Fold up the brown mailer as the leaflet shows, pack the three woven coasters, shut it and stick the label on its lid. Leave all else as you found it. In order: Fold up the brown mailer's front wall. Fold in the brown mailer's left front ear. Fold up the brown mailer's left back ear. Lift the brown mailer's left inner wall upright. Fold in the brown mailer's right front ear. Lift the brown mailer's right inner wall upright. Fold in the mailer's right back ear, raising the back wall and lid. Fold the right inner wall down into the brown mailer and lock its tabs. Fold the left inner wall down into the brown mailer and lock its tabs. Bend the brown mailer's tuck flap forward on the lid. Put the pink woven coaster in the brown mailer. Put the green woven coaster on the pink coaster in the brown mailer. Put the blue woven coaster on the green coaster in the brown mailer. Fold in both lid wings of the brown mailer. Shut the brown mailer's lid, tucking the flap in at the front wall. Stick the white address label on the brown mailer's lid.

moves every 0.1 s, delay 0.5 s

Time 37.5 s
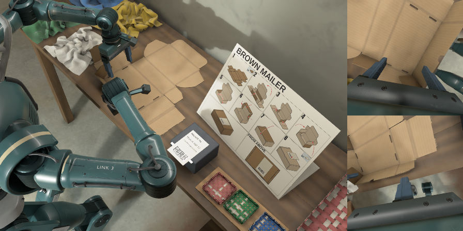C555 R455754430505594534559525423000e486702345 L444761485509599489436497423094e366706507

R524502530498499502500
R519500533496498505500e502495528
R511500535494498508500
R503500535492497510500
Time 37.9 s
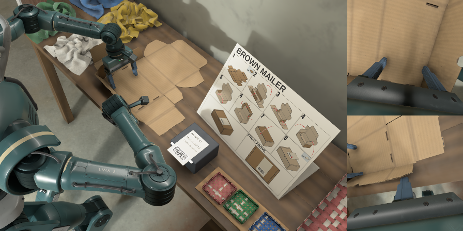C555 R457768432510591540562526426000e485709344 L446774484511598486423500436095e367714505

R489499532490496511500
R476498527491496511500
R467498517492497510500
R466498507494498508500
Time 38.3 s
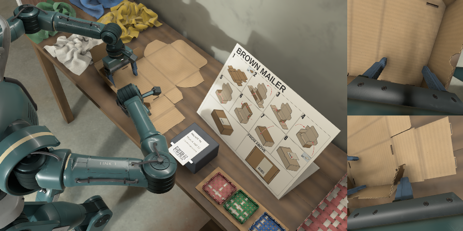C555 R465769444506593537562526426000e486709352 L446774484511599486423500436095e367714505

R478499502
R495498501499500501500
R516487500497500498500
R532472500494500496500
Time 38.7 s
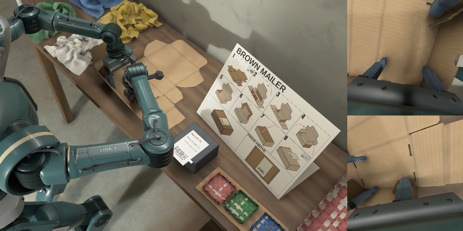C555 R459768456489596524562526426000e484709369 L446774484511599486423499436095e367714505

R535460496494500495500
R531459490494500496540
R533469480495500497540
R538485471496500498540
